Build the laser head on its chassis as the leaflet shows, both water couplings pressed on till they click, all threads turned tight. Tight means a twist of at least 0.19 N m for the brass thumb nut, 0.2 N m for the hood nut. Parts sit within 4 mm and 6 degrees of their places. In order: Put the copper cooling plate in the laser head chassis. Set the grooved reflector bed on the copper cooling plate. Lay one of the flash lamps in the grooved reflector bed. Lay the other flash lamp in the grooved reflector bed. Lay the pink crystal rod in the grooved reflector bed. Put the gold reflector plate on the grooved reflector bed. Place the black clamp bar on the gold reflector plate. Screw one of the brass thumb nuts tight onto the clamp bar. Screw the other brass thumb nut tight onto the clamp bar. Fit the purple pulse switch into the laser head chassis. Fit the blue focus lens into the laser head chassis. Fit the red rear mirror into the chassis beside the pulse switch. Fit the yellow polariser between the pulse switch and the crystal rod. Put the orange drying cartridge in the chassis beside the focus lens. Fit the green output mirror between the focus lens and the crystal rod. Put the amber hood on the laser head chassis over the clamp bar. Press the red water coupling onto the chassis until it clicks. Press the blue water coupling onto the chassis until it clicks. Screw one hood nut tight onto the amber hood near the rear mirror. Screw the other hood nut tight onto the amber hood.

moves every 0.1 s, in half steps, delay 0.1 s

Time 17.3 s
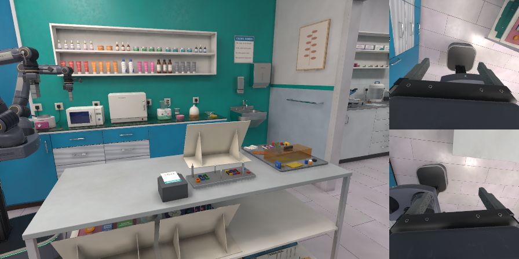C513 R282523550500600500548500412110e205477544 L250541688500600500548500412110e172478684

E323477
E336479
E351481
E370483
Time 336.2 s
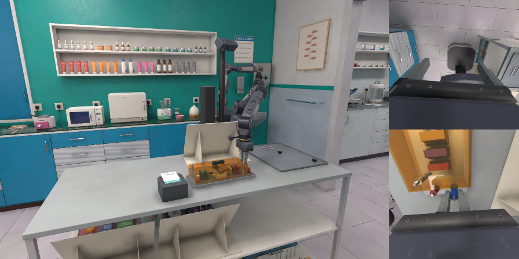C513 R571621542500600501466500594017e604525601 L656540788500600500528500404110e579478802

hold
hold
hold
R499500502499500502500
R500502503
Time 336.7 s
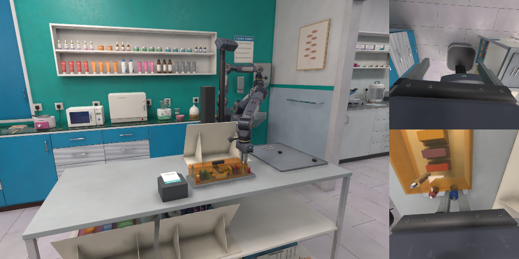C513 R571622542500600500466500594017e604525602 L656540789500600500528500404110e579478802

R500504503
R500504503
R499506502
R499506502
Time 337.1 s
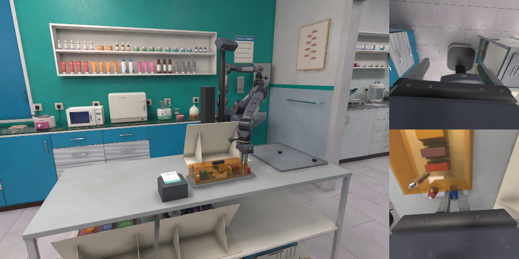C513 R571623542500600500466500594017e605526601 L656540789500600500528500404110e579478802

R499508502
R499508502
R499510502
R499514502 L499500502
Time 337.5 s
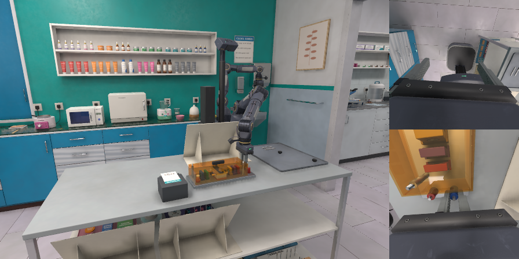C513 R571624542500600500466500594017e605526601 L656540789500600500528500404110e579478802

R499516502
R499518502
R499522502
R499526502
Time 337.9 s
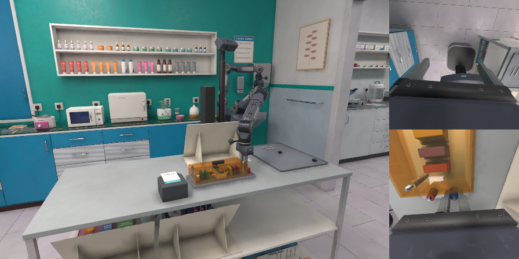C513 R571625542500600500466500594017e604527601 L656541789500600500528500404110e579478802

R499526502
R499520502
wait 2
R499516502
R499510502
R499504502
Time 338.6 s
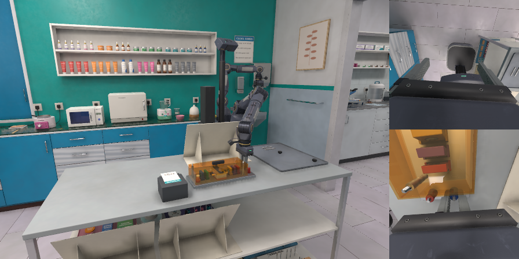C513 R571626542500600499466500594017e604528600 L656541789500600500528500404110e579478802

R499498502
hold
hold
hold
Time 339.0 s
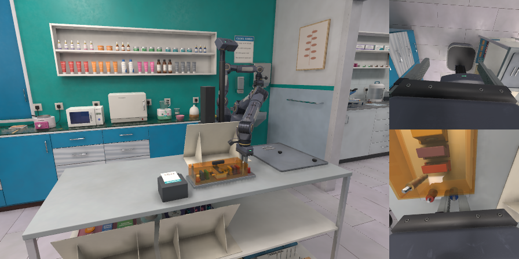C513 R571626542500600500466500594017e604528601 L656540788500600500528500404110e579478802

hold
hold
R499496502
hold
R499494502
hold
hold
hold
hold
hold
hold
R499498502
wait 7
R499498502500500500511
hold
hold
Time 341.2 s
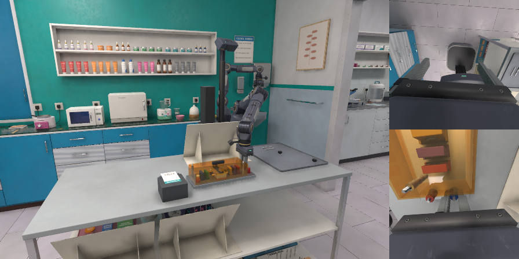C513 R571626542500600500466500594017e604527601 L656540789500600500528500404110e579478802

hold
hold
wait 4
R499494502
R499468502
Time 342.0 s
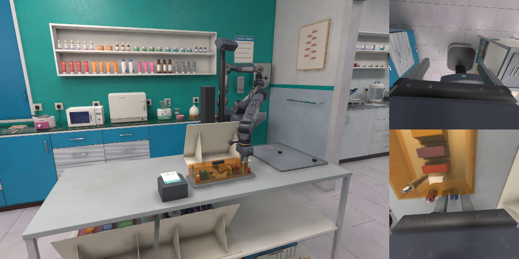C513 R571626542500600500466500594028e604527601 L656540789500600500528500404110e579478802

R503440502500498500513
R522428507498486499500
R543432516500470500500
R569454522500462500500
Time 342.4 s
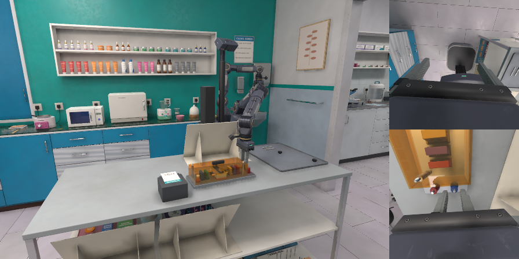C513 R574615543500600499460501592032e607518605 L656540789500600500528500404110e579478802

R583480526500460500500
R595494527500458500500
R592498528500458500500
R592500528500460500500
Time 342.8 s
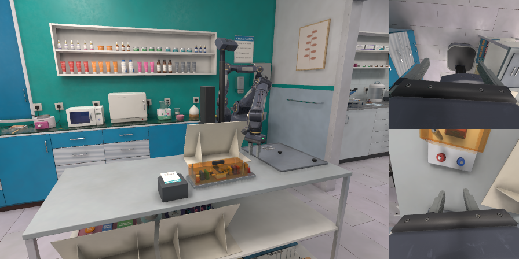C513 R591611548500600499435501576041e615510612 L656540789500600500528500404110e579478802

R592502528500460500500
R592500528500460500500
R594500529503458500500
R592500528501460498500
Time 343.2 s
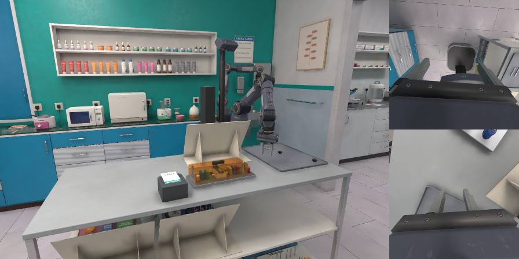C513 R611611553500600499416500554041e621506617 L656541789500600500528500404110e579478802

R592502528500460500500
R592500528500458500500
R592500528500458500500
R591500526500460500500
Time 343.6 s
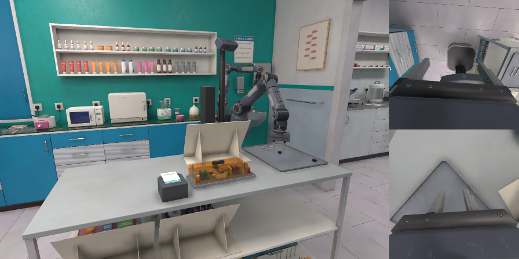C513 R628612558500600500405500530041e625505620 L656541789500600500528500404110e579478802

R591500526500460500500
R592500528501460498500
R592500528501460498500
R592502528500458500500
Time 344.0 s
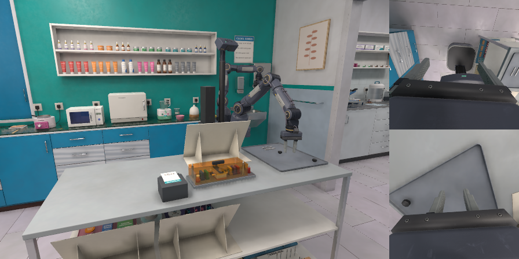C513 R647612563500600500400500502041e631505623 L656541789500600500528500404110e579478802

R592500528500458500500
R591500529500460500500
R589500528500460500500
R592502528500458497500
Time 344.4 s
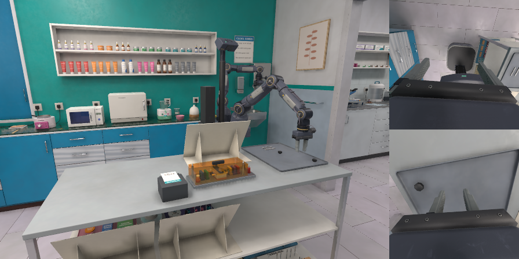C513 R666612568500600500404500473041e637508625 L656541789500600500528500404110e579478802

R591506526500460497500
R585518527500460500500
R576532523500462500500
R545542514500472500500
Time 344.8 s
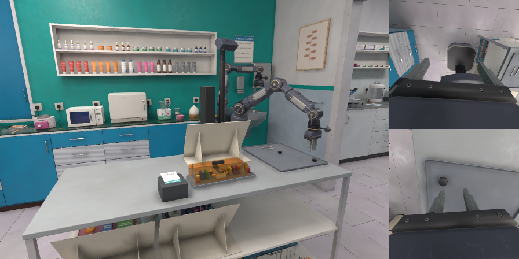C513 R687615575500600500418500443041e646517626 L656541789500600500528500404110e579478802

R520542507498482499500
R503526502498490499500
hold
hold
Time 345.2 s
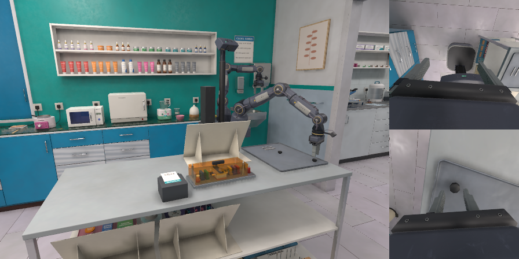C513 R692623576500600500425500433041e649521625 L656541789500600500528500404110e579478802

hold
R496508499500504500496
R494522498
R496532499500504500500
R497532500
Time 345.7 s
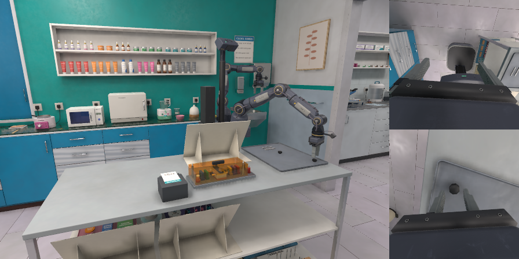C513 R692625575500600500424500435037e649522625 L656541789500600500528500404110e579478802

R498528503
R498520503
R499510502
hold
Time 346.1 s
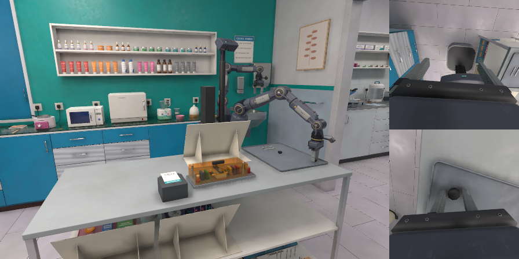C513 R692631576500600500424500435037e650526624 L656541789500600500528500404110e579478802

hold
R497496500500500500482
hold
hold
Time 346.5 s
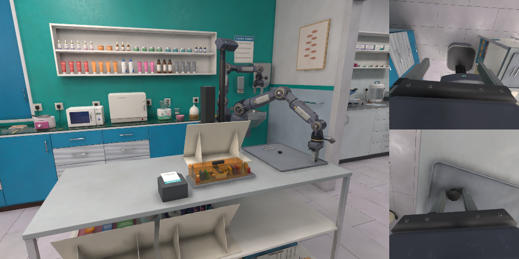C513 R692632575500600500424500435027e650527624 L656541789500600500528500404110e579478802

R499498502
hold
hold
R496478502500496497490
R494460501500490497500
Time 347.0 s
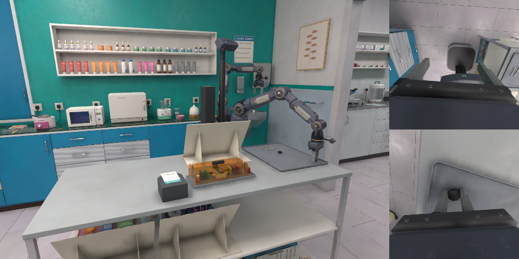C513 R691631575500600500424500435027e650526624 L656541789500600500528500404110e579478802

R488446496500480500500
R479450491502470501500
R469454484500464500500
R462462484500462500500
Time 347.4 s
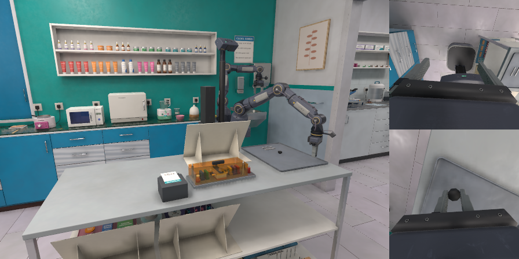C513 R689622574500600500436501424027e647520624 L656541789500600500528500404110e579478802

R459466481500464500500
R456468479500464500500
R456470479500464500500
R456472482500464500500
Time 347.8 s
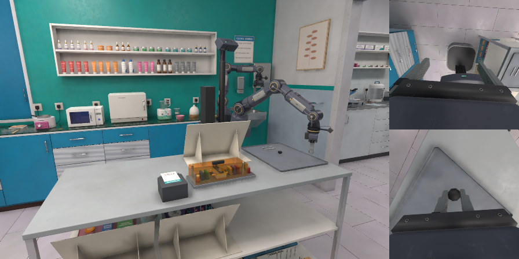C513 R680615569501600500461501408027e639514622 L656541789500600500528500404110e579478802

R455472480500464500500
R456472479500464500500
R456472479500464500500
R454472478500464500500
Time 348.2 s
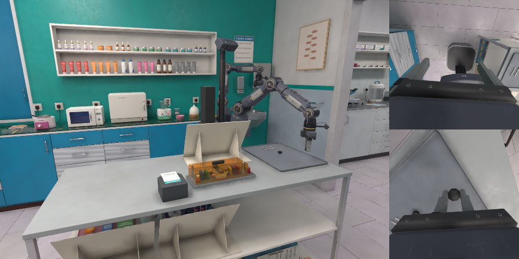C513 R671609565500600501486501401027e632510620 L656541789500600500528500404110e579478802

R456472479500466500500
R459474481500468500500
R474482491500480500500
R488492499500492500500
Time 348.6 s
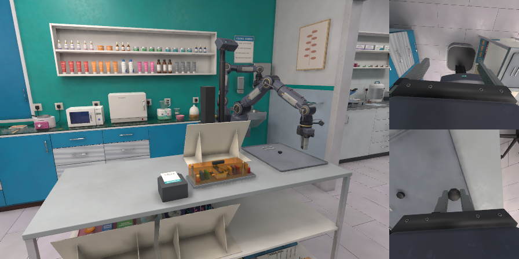C513 R663605561500600501507501400027e627508619 L656541789500600500528500404110e579478802

hold
hold
R497498500
B494500500
B483499500
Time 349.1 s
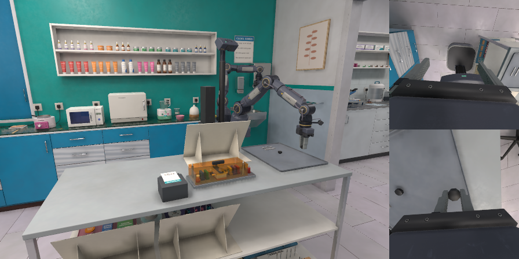C513 R663605561500600501508501400027e627508619 L656541789500600500528500404110e578478802

B469499500
B458499500
B448499500
B441498500
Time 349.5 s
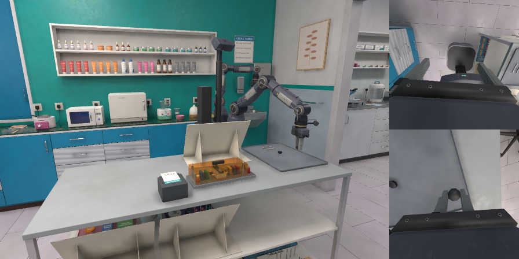C513 R650605557500600501508501400027e611508614 L643540784500600500528500404110e563478797

B434498500
B433498500
B433498500
B436498500
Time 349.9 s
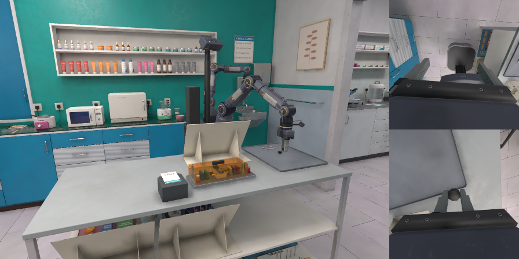C513 R624604548500600501508501400027e586508606 L617540776500600500528500404110e537478789

B439498500
B449499499
B456499499
B468499500
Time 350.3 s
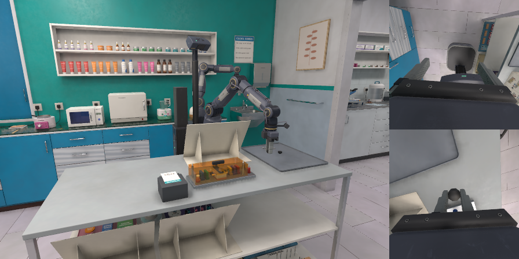C513 R602605541500600501508501400027e564508599 L595540769500600500528500404110e516478782

B482499500
hold
hold
hold
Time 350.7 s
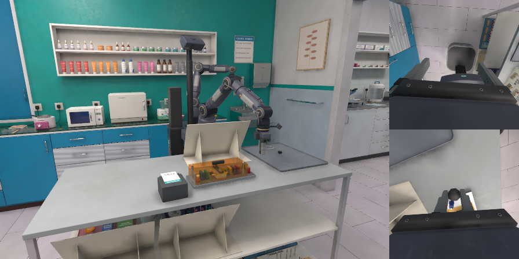C513 R595604539501600501508501400027e560508597 L588540766500600500528500404110e512478780

hold
hold
R480494493500486500500
R465490486500472500500
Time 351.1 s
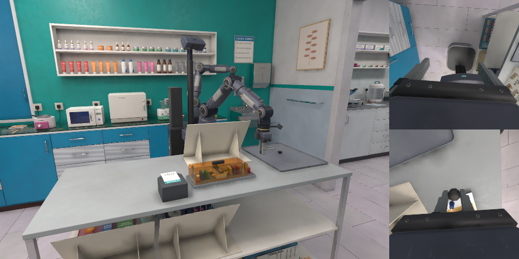C513 R595605539500600501508501400027e559508597 L589541767500600500528500404110e512478780

R455488481498466499500
R455488481498464499500
R456488479500464500500
R456488479500464500500
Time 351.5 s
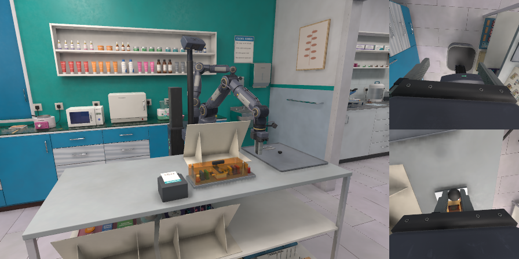C513 R587603535500600500533500406027e554506596 L589541767500600500528500404110e512478780

R453488479500464500500
R455488481500464500500
R455488481500464500500
R456490479498464499500
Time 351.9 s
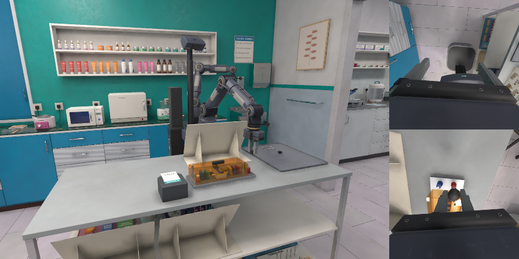C513 R578601530500600501556501417027e549506594 L589541767500600500528500404110e512478780

R456494479498464499500
R455502481500464500500
R458514483500464500500
R468524486500466500500
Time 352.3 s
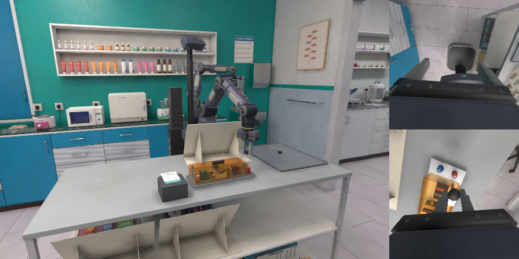C513 R569600526500600501576500435027e545507591 L589541767500600500528500404110e512478780

R482530491498474499500
R492530497498486499500
R496518502500494500500
R499504502
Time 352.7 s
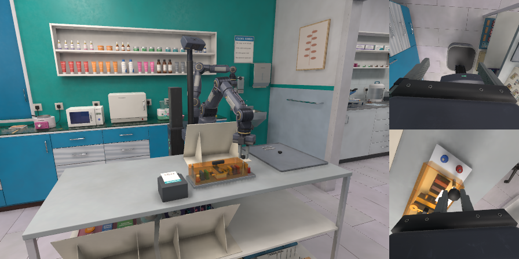C513 R566607524501600500585500447027e544510589 L589541767500600500528500404110e512478780

hold
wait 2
R499500502
R499502502497500500500
R499504502
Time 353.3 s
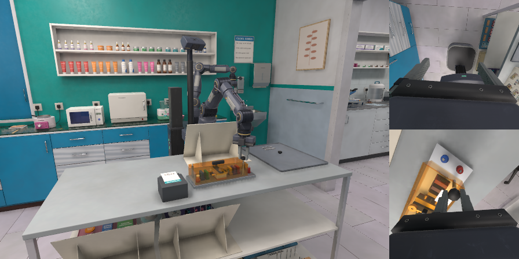C513 R566607524500600500585500448027e544510589 L589541767500600500528500404110e512478780

R498504503
R496506502
R497506500
R497506500
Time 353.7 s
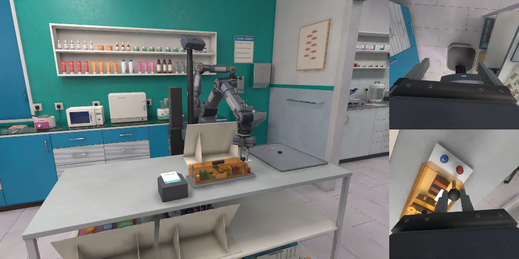C513 R566609524500600499585500448027e544511589 L589541767500600500528500404110e512478780

R499506502
R498506503
R499508502
R499506502
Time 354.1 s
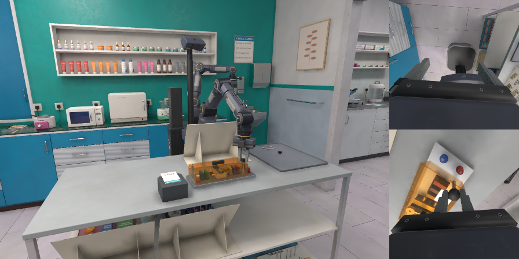C513 R566610524500600499585500448027e544511588 L589541767500600500528500404110e512478780

R499498502
hold
hold
hold
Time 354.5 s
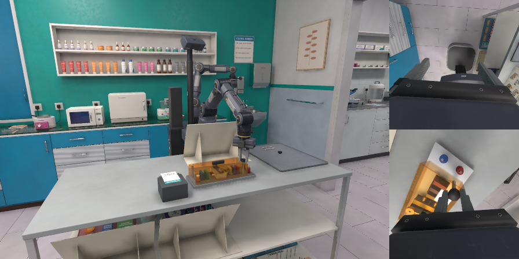C513 R566610524500600499585500448027e544511589 L589541767500600500528500404110e512478780

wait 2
R498498503500546500500
R498498503500592500500
R498498503500614500500
R498498503500612500500
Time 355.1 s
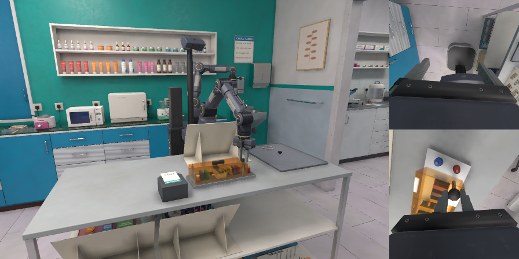C513 R566610524500600499557499418027e547511589 L589541767500600500528500404110e512478780

R498498503500616500500
R498498503500618500500
R498498503501614498500
R498498503501616498500
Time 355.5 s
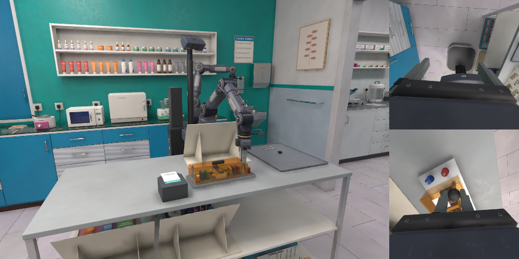C513 R566610524499600500479499402027e552512591 L589541767500600500528500404110e512478780

R498498503500616500500
R498498503500616500500
R498498503500614500500
R498498503500618500500
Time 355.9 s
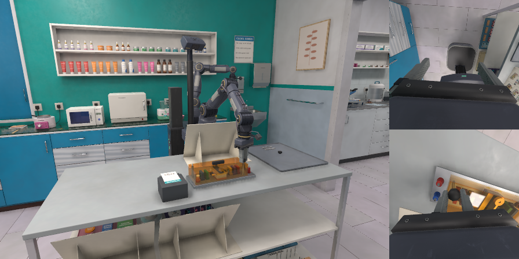C513 R566610524499600500414499448027e556513592 L589541767500600500528500404110e512478780

R498498503500618500500
R498498503500616500500
R498498503500618500500
R498498503500616500500
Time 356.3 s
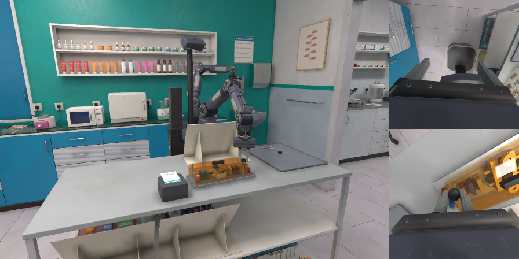C513 R566610524500600500404499528027e561514593 L589541767500600500528500404110e512478780

R498498503500616500500
R498500503500616500500
R498500503500616500500
R498500503500618500500
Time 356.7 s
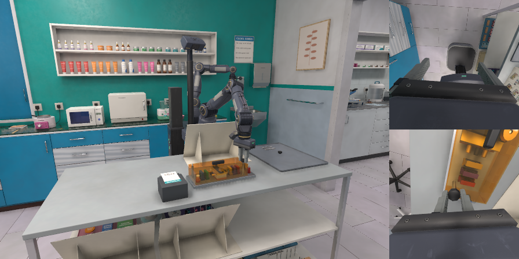C513 R566610524500600500456500590027e565516594 L589541767500600500528500404110e512478780

R498500503500614500500
R498500503500608500510
R498498503500570500500
R498498503500522500500
